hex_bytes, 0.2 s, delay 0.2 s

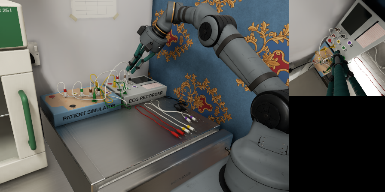R -44 296 945, -54 82 19, 73 34 59, 13. Camera 451, 2 41 91, 100 -5 0

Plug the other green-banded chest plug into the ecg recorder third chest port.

7B88428718368877B2FF3
